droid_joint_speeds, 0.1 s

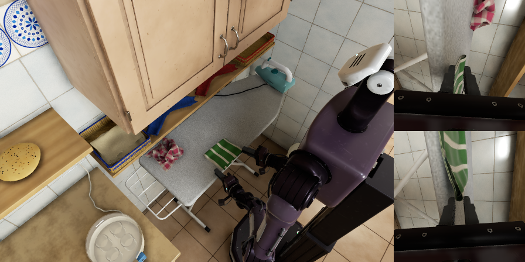R joints -13 22 -61 80 55 6 -60, 389 -96 906, 96 10 -26, 26 -1 97, 15. L joints -7 28 -64 81 49 5 -55, 414 101 906, 94 -22 -25, 26 -1 97, 15. Torso joints 944. Base. Camera 51 623 2140, 40 -42 -81, -74 -67 -2

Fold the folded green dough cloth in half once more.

[-0.12, 0.05, -0.04, 0.09, 0.09, 0.05, -0.03, 0.87, -0.19, 0.12, -0.03, 0.13, 0.13, 0.09, -0.01, 0.86, 0.000, 0.000, 0.000, 0.00]
